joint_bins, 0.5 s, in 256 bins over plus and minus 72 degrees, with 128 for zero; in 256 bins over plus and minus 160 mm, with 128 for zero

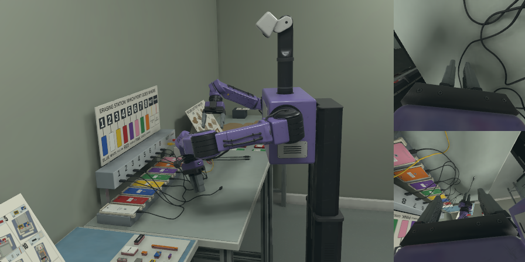R joints 150 114 49 127 -30 -116 -12, 361 -330 241, 12 56 -82, -98 21 0, 84. L joints 83 17 79 92 -48 -116 -20, 408 40 54, -25 23 -94, 68 -65 -34, 22. Torso joints 830. Base. Camera 261 1574 691, 9 -97 -24, -100 -8 -5

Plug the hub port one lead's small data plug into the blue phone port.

128 128 128 128 128 128 128 227 122 130 128 129 120 131 127 59 127 128 128 128
